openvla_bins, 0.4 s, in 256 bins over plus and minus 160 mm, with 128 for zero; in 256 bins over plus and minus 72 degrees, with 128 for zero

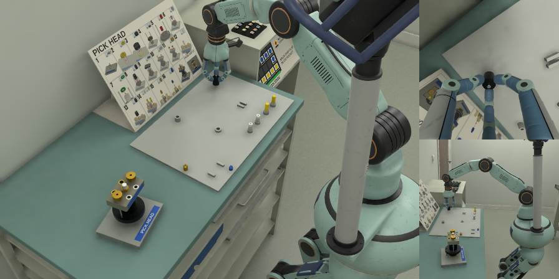R 23 -228 1636, 0 71 70, -7 70 -71, 20, tips 0 -19 146, 16 9 146, -15 9 146. Base. Camera 1041, 1 -71 -70

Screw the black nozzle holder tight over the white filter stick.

108 152 79 128 115 115 10 128 128 128 128 128 128 128 128 128 128 128 128
